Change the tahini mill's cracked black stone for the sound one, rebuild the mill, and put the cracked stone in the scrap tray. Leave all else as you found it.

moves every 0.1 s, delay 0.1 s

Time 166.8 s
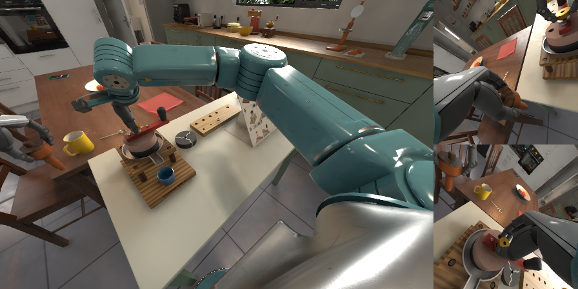C545 R430572337501600499452501588023t515529624i522565625m504568625e512527327 L372575316500600500503500400046t515486625i521426625m504425625e383546224

R500500502501558500500t501510497
R501500501501552500500
R502500500501542499500t501505499i500497500m500498500
R502499500500529499500t500500501i500499500m501500500
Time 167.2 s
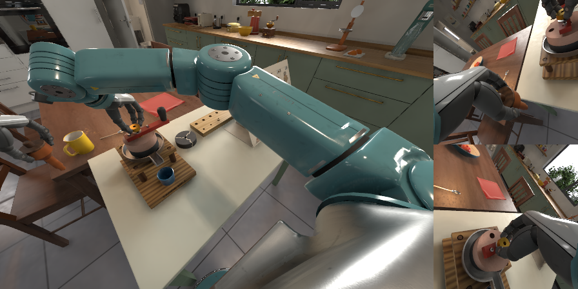C545 R430572338500600500536500593023t515529624i521565625m504568625e494527313 L372575316500600500503500400046t515486625i521426625m504425625e384546224

R501499500500508500500t499499500i500501500m500501500
R501500500500480500500t499498500m500502500
R501500499500460500500t499498500i500502500m500502500
R501500499499449500500t500497500i500502500m500503500
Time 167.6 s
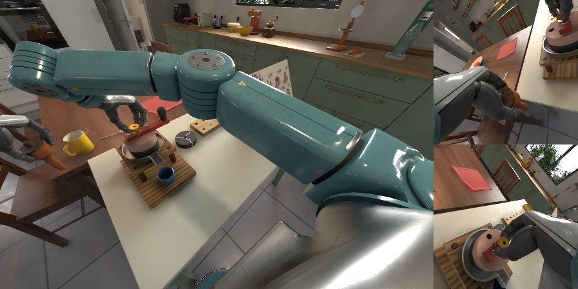C545 R430572338501600500527500596027t515527624i521567625m504570625e498527317 L372575316500600500503500400046t515486625i521426625m504425625e384546224

R500500499499443500500t500497500i500502500m500501500
R500500498499439501500
R501500498499439501500t500503500i500498500m500498500
R502500499499444501500i500497500m500495500
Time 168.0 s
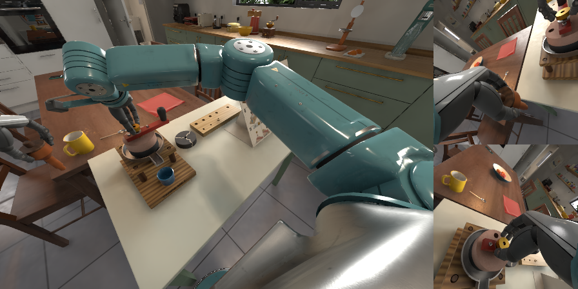C545 R430572337501600500447501585031t515524624i522569625m504571625e518527329 L372575316500600500503500400046t515486625i521426625m504425625e383546224

R501499500499450501500m500495500
R500500500499463501500t500504499i499498499m500499499
R500500501500478501500t500507498i499496499m500499499
R500500501500505500500t500510497i499494498m500498498
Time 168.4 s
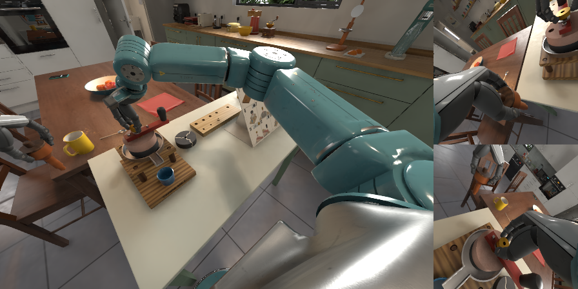C545 R431572337500600500406500535024t516528624i521566625m504568625e526532333 L372575316500600500503500400046t515486625i521426625m504425625e383546224

R499500501500533500500i500495499m500498499e486494495
R498500501500551500500t499507498i500496499
R499500502500558500500t500506499m500498500
R499500502501561500500t500507499m500497500
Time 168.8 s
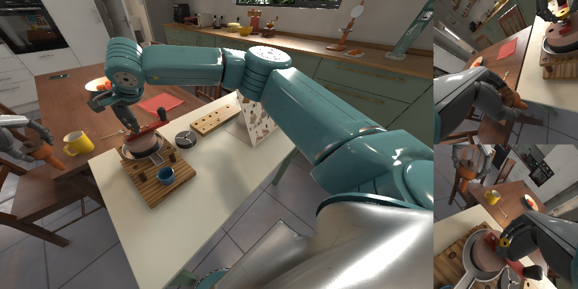C545 R430572337500600499436501577023t515529624i521565625m504568625e517528329 L372575316500600500503500400046t515486625i521426625m504425625e383546224

R500499502501562499500t501508498i500496499
R501499502501558499500t501507498
R501500501501551500500t501508498
R501500501501540500500t500504499i499498499m500499499
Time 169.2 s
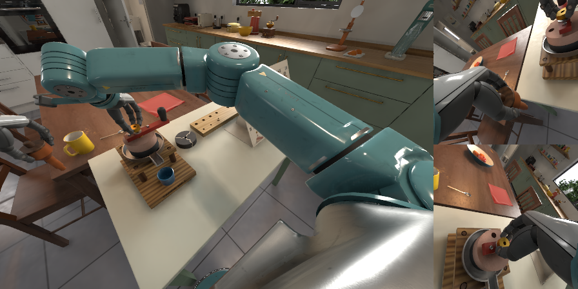C545 R430572338500600499516501599023t516529624i522565625m504568625e497527316 L372575316500600500503500400046t515486625i521426625m504425625e384546224

R502500500500527500500t499500500i499500500m500500499
R502500499500505499500t500499500i500501500m500501500
R501500499500478500500t500498500i500501500m500502500
R501500499500459500500t499497500i500502500m500502500
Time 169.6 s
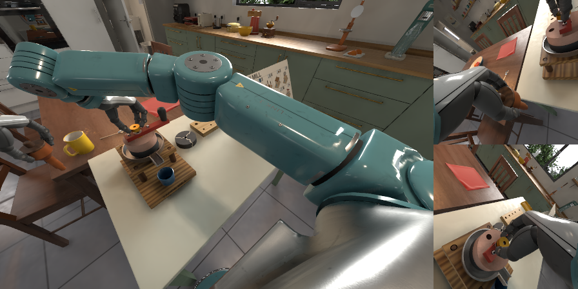C545 R430572338501600500540500592025t516528624i522567625m504569625e495527313 L372575316500600500503500400046t515486625i521426625m504425625e384546224

R501500499499448500500t499497500i500502500m500503500
R500500499499442500500i500502500m500501500
R500499499499439501500t500498500
R501499499499439501500t500502500i500499500m500498500
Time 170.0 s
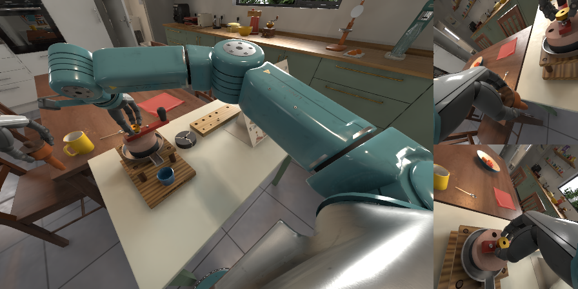C545 R430572338501600500455501589031t515525624i522569625m504571625e514527327 L372575316500600500503500400046t515486625i521426625m504425625e383546224

R501500499499444501500t500503500i500496500m500496500
R501500499499451501500m500496500
R501499500500464501500t500499500i499500500m500499500
R500499501500480501500t500503500i499500500
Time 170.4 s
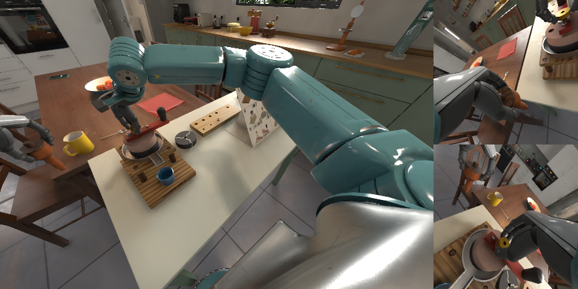C545 R431572337501600500410501544025t515527624i522566625m504568625e525531333 L372575316500600500503500400046t515486625i521426625m504425625e383546224

R499500501500508500500t500507498i499497499m500499499e496501499
R499501500500536500500t501511498i500495499m500498499
R499500500500552500500
R498500502500558500500i500495499m500497500
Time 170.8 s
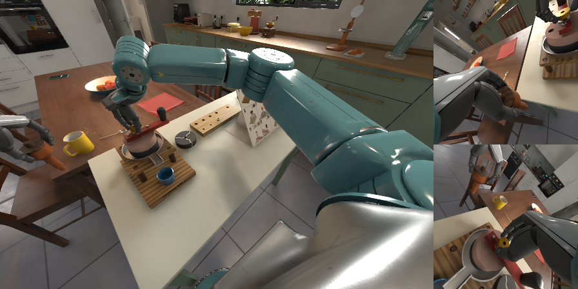C545 R430572337501600499429501571023t515529624i521566625m504568625e520529331 L372575316500600500503500400046t515486625i521426625m504425625e383546224

R499500502501561500500i500494499
R499500502501562500500m500496499
R500500502501557500500t501509498
R501500501501551499500
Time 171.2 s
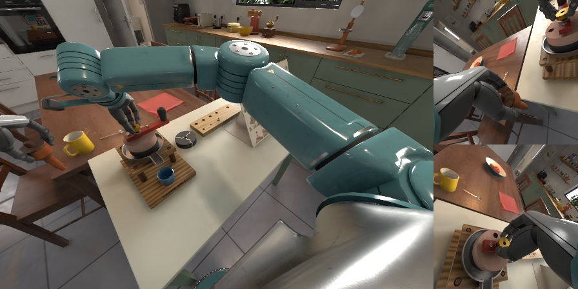C545 R430572338500600499508501600023t515529624i522565625m504567625e501527319 L372575316500600500503500400046t515486625i521426625m504425625e384546224

R501500500501539499500t500505499i500498499m500498500
R501500500500526500500t499500500i499500500m500501500 Li500516497
R501500500500502500500t500499500i500501500m500501500
R501500499500475500500t500498500i500501500m500502500
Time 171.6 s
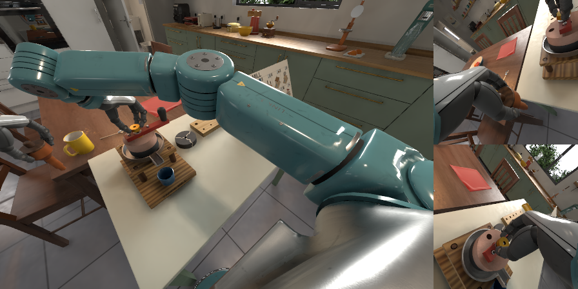C545 R430572338500600500546500589024t515528624i522567625m504568625e492528310 L372575316500600500503500400046t515486625i521426625m504425625e384546224

R501500499500457500500t500497500i500502500m500502500
R501500499499447500500t500497500i500502500m500503500
R500500499499442500500i500502500m500501500
R501500499499439501500t500497500i500502500
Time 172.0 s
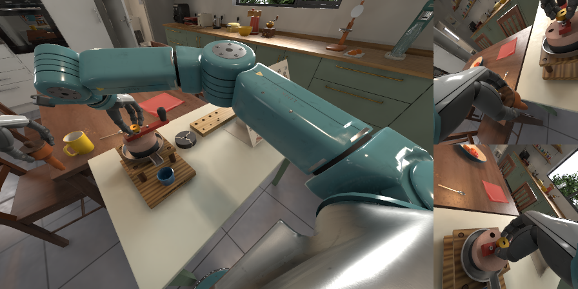C545 R430572338501600500484500599030t515525624i522569625m504571625e509526325 L372575316500600500502500400046t515486625i522426625m505424625e383546224

R501500499499440501500t500503500i499497500m500497500
R501499499499445501500i499496500m500495500
R500499500499452501500
R500500500499465501500t500503499m500499499
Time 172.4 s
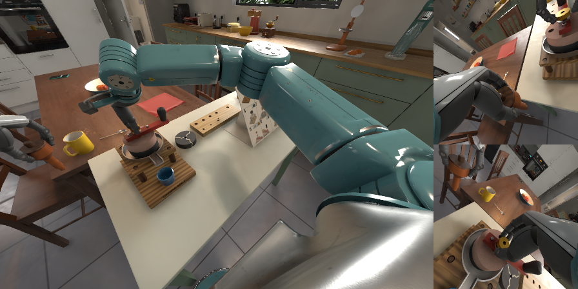C545 R430572337501600500417501555026t515527624i521567625m504568625e524530332 L372575316500600500503500400046t515486625i522426625m505424625e383546224

R501500501500479501500t500507498i500497499m501499499
R501499501500490500500t500510497i500495498m501499499
Rt499509498
Rm500497499
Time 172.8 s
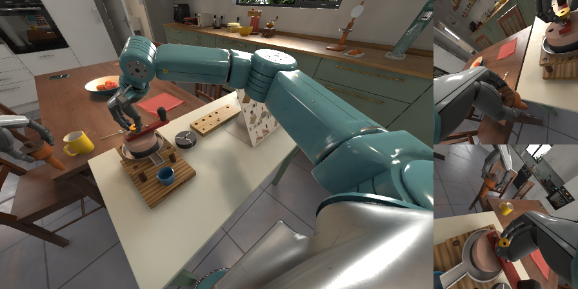C545 R431572337501600500405501530023t517529624i521565625m504568625e526532333 L372575316500600500503500400046t515486625i522426625m505424625e383546224

hold
hold
R499500501500522500500e494498498
R499500501500543500500
R499500502501555500500t499507499i500497500
